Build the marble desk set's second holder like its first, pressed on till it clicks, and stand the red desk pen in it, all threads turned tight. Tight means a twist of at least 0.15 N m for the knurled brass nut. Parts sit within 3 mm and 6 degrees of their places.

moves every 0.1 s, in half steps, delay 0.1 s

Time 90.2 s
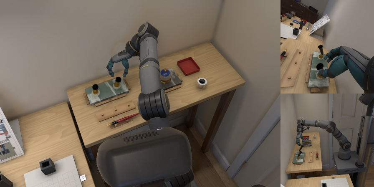C553 R473702429489595472401492510035t513516604i520563605m505563605e508664365

R519498441472540503500
R517506440473540504500
R516512441473540504500
R513518442473540504500
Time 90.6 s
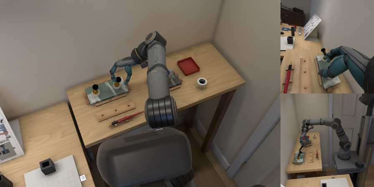C553 R476701419479590461406493534035t513516604i520563605m505563605e513656353

R513522442472538503500
R512526444472538503500
R513530447472538503500
R512534448473540504500
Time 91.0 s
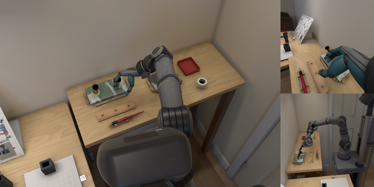C553 R478704409467582454417498556035t513516604i520563605m505563605e522652342

R511538450473540504500
R510542452473540504500e561502449
R509548456472540503500
R508552462472540503500
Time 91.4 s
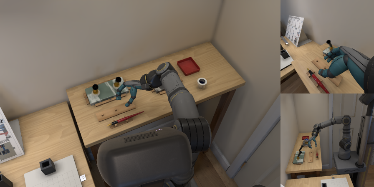C553 R479710400454574451432506573035t513516604i520563605m505563605e532652332

R508554469472540503500
R507550478475540503500
R506542487475538503500
R503528495482526503500
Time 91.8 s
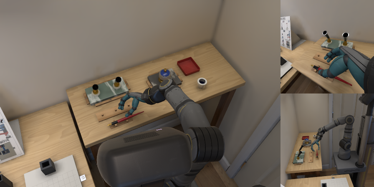C553 R480719394440564452451518585035t513516604i520563605m505563605e538652326

hold
hold
hold
hold
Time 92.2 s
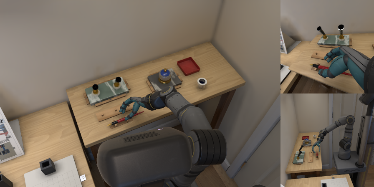C553 R480722394434560454460524589035t513516604i520563605m505563605e539653325

Rt500499500i500501500m500499500
Rt500494501i499508501m500493497
Rt500485501i496517501m499479483
Rt500478500i494521500m500474466
Rt500479498i495518498m500482466
Ri496510497
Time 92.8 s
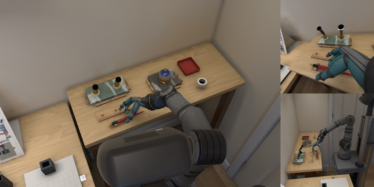C553 R480722394434560454460524588050t512498605i516582606m504539581e539653325

Rm501500489
Rm501500494
hold
R499504502t500505501i499495500
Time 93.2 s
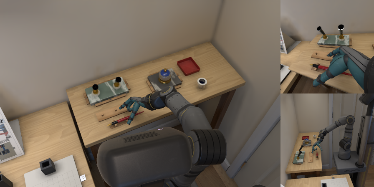C553 R480722394434560454460524588059t512489603i513586605m505537564e539653325

R499510502t500511501i499489500
R497518501502500501500t500513501i500490500
R498524499504500500500t500513500
R497528498t500512500i500493499
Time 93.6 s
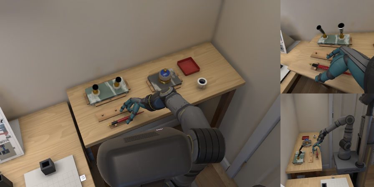C553 R480724394434560454460524589042t513501605i512574606m506537563e538653326

R496530500504500500500t500512500i500489500
R496528500t500512500i500489500
R497522501502500501500t500510500i500489500
Rt500508500i500494500
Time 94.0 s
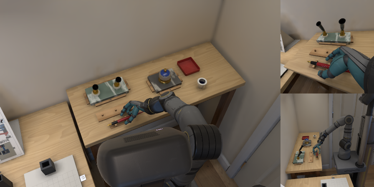C553 R479729393434561456460521589023t513514605i513563606m506537563e536652328

R500506500t500501499i500495499
Rt501515496i502482495m500500498
Rt500502500i500499500m499500500
Rt501510498i502491498m500500499
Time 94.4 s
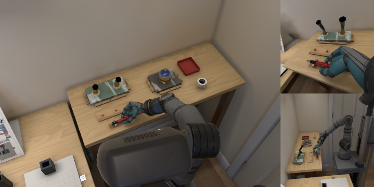C553 R479730393434561456460521589007t513524603i513551603m506537562e536652329

Rt499495502i499508502m500500501
R501500503t500496501
hold
Ri500502500
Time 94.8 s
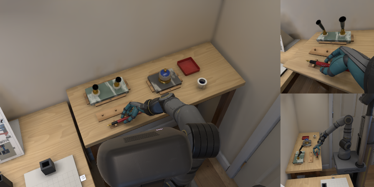C553 R479730393434561456460521589012t513523604i513557605m506537562e536652329

Rt500502500i500498500
Rt500506500i500495500
Rt500505500
Rt500504500i500495500
Rt500503500i501494500
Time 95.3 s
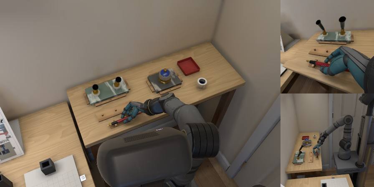C553 R479730393434561456460521589007t513525604i513554605m506537563e535652330

Rt500503500
Rt500504500i500500499
Rt500501500i500497499
Rt500504499i501494498m500500498
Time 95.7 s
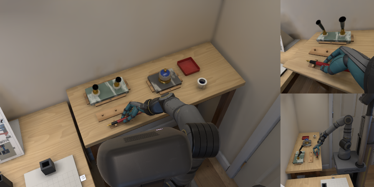C553 R479730393434561456460521589003t513528605i513551606m506537563e535652330

R500494500t500503499m500500497
R500488500t500504499
R500478500t500503499m500500497
R499470502t500504499i500496499m500500497
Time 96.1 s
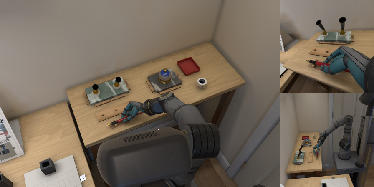C553 R479729393434561456460521589003t513528605i514549605m506537560e536652329

R499464502504506491500
R499460502509516479500
R498454506515524469500
R498450511517528466500
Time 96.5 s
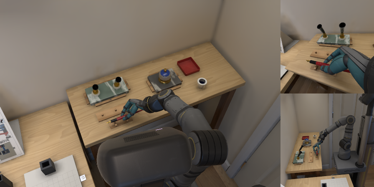C553 R479724393436564459464522591003t513528605i513549605m506537557e540653323

R498450518518528464500
R497450519518528464500
R496454521518528464500
R495454523518530464500
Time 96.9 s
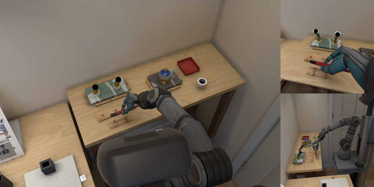C553 R479717396445580476483518597003t513528605i513549605m506537557e539655312

R494456525517530463500
R495456526515530465500
R495458526515528465500
R494458527515528465500
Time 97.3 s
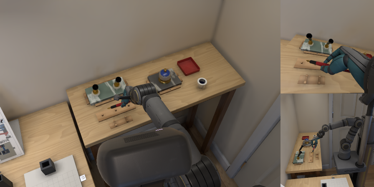C553 R478709400461592492502509600003t513528605i513549605m506537557e531656307

R493458529517528463500
R493460529518530464500
R495462530518530464500
R494462532518530464500
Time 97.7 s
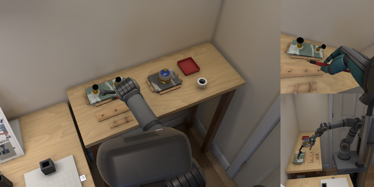C553 R478703405481598506519498598003t513528605i513549605m506537557e522656307

R493464533517528463500
R493466533517528463500
R493468536517528463500
R493470536517528463500
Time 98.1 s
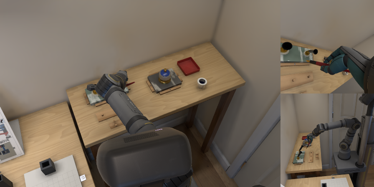C553 R478697411505598517533482593003t513528605i513549605m506537557e515654314

R494478532514526466500
R495482523513522473500
R494486520514518478500e558506665
R495492516512514484500t501505498
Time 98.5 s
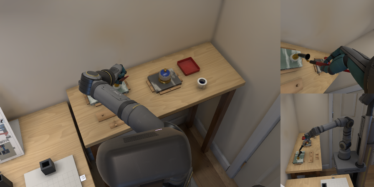C553 R478693416528594522542468585003t513528605i513549605m506537557e516652331

hold
Rt502506498i501495499m500500499
Rt501504499i501496499
hold
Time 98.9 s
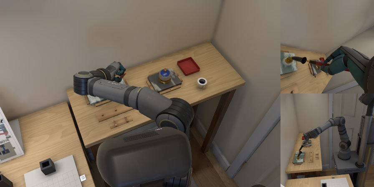C553 R477692418535590525545460580002t513528604i513549605m506537557e521654348

hold
R500506504i500496499m500500501
R499512509
R496520514
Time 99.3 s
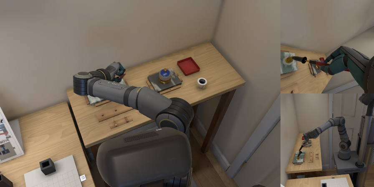C553 R477692418536590525545460580003t514528604i514549606m506537557e521654348

R493526519499498502500
R491530521
R490532522
R490532522
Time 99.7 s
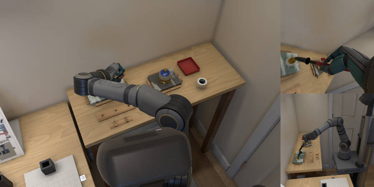C553 R476696420535590525544460580003t514528604i513550606m506537557e521655353

R490532522
R490528520498500499500
R490524520498500496500
R488516519495500492500
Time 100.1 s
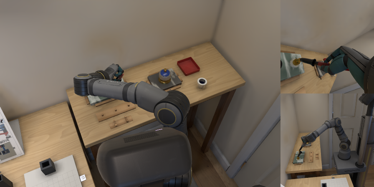C553 R474701424535590525544461581002t513528604i513550606m506537557e520657358

R488510516495500490500
R491506511495500492500i501495498
Rt501505499i501494498m500500499
R501500503t501504499i501496499
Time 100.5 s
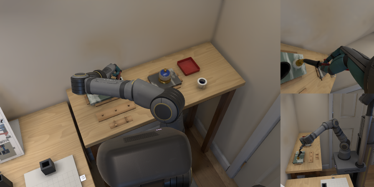C553 R472703426539589523543461581002t513528604i513549606m506537557e517660363

hold
hold
Rt500504499m500500501
R500498500498500499500
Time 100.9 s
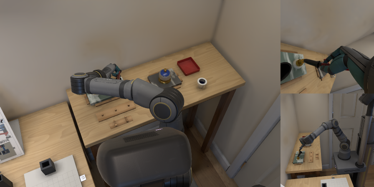C553 R472703426540589522542461582002t513528604i514549606m506537556e517661363

R499498502498502496500
R496498502496502495500
R496498502496502495500
hold
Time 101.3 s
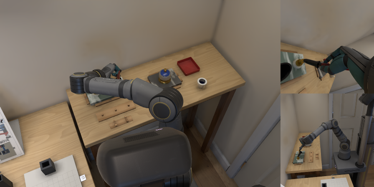C553 R472703426541589521542461582003t513528604i514549606m506537557e516661364

R502500501502500501500e498494492
R506502499504498505500e503488481
Re505488482
hold
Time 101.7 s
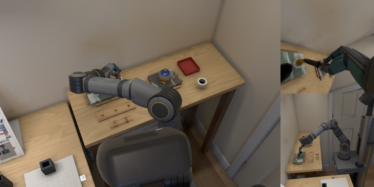C553 R472703426542589521542461582003t513528604i514549606m506537557e516661364

hold
hold
hold
hold
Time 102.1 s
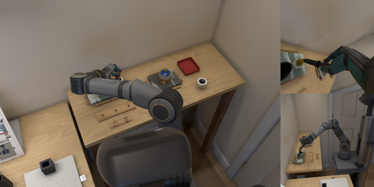C553 R472703426540589522542461582003t513528604i514549606m506537557e516660362

Rt501502499i500498499
Rt499500500i500499500
Rt500499500i500501500
Rt500498500i500502500
Rt500498500i500503500
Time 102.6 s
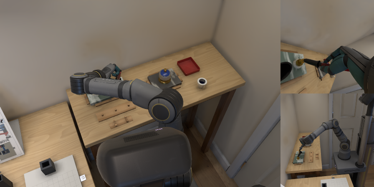C553 R472703426540589522542461582004t513527604i513550606m506537557e516660362

Rt500497500i500503500
Rt500494500i499507500m500500502
Rt500496500
Rt500497500
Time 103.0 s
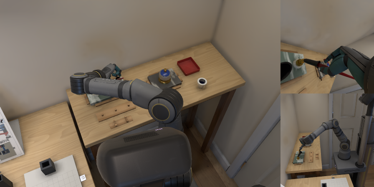C553 R472703426540589522542461582011t513523604i513555606m506537558e516660362

Rm500500502
hold
Rm499500502
hold
Rm500500501
Rm500500501
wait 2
R505504496t500504500i500493499
R509508494
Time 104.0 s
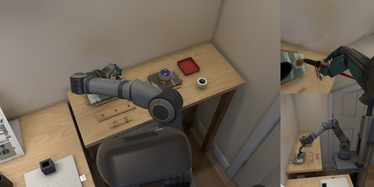C553 R472703426540589522542461582014t513521604i513558606m505537562e516660362

Rt500504500i500494500
Rt500504500i501496500
Ri500496500
Rt500503500i501495500
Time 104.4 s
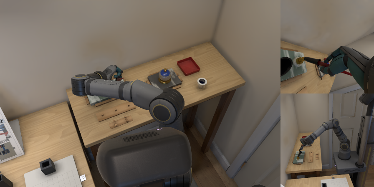C553 R473704425540589522542461582006t513526604i513551605m505537562e517659361

Rt500504500i500498500
Rt500500499
R497496505492502495500t501504499i501495498m500500499
R492492509486504489500t500504499i501494498m500500497
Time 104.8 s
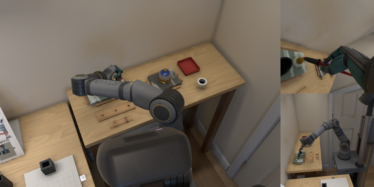C553 R473704425540589522542461582004t513527604i513550606m505537562e517659361

R492492509t500505499
Rm500500497e484506506
R500500500505498503500t501506499m500500497
R505502496512496510500
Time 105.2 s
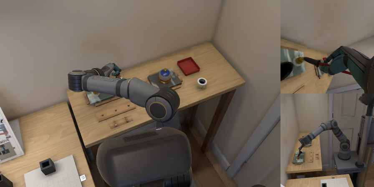C553 R472703426545588516542464583003t512527604i514548605m505537559e514662365

R505502496512496510500m500500497
R504500498
hold
hold
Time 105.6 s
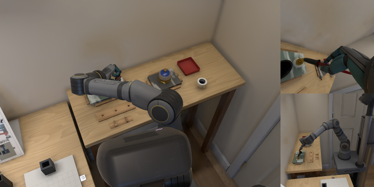C553 R472704426541589522542461582003t513528605i514548605m505537556e515659361

hold
Rt500503499i500498499
Rt500499500i500499500
Ri500501500
Rt500498500i500502500
Rt500498500i500503500
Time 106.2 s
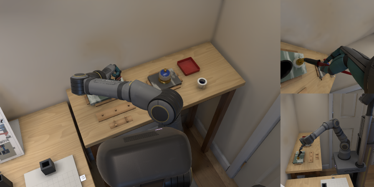C553 R472704426540589522542461582005t512526605i513549605m505537556e516659361

Rt500497500
Rt500495500i499507500m500500502
Rm500500504
Rm500500504
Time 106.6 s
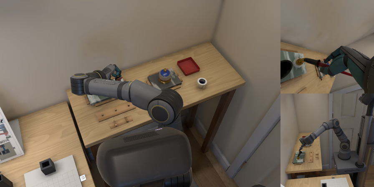C553 R472704426540589522542461582011t512522605i513554605m505537556e516659361

Rm500500504
Ri500501500m500499503
Rm500500502
hold
Rm500500501
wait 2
R495496504t500495500i500505500
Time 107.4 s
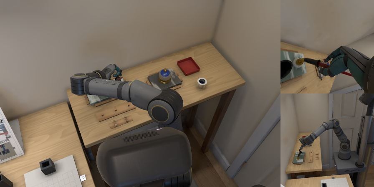C553 R472704426540589522542461582014t512520605i513558605m505536562e516659361

R485494505
R464486501
R447478490
R440474464e457510496
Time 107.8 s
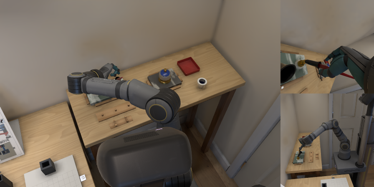C553 R469702426540589522542461582021t512516605i513563605m505536562e514660362

R444472436e459496471
R456474413e469484449
R472476403e483478441
R488484411e496478447
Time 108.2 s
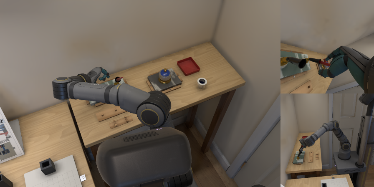C553 R460698415540589522542461582021t512516605i513563605m505536562e507661359

R500490429
R505494456
hold
hold
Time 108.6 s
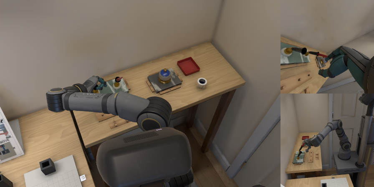C553 R459696404540589522542460582021t512516605i513563605m505536562e507657352

hold
hold
hold
hold
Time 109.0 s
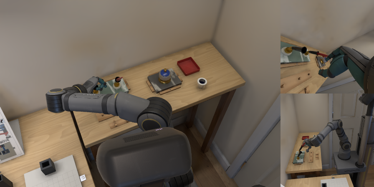C553 R459696403540589522542461582021t512516605i513563605m505536562e507657351

hold
hold
hold
hold
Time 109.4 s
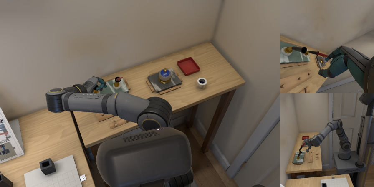C553 R459696403540589522542461582021t512516605i513563605m505536562e507657351

done
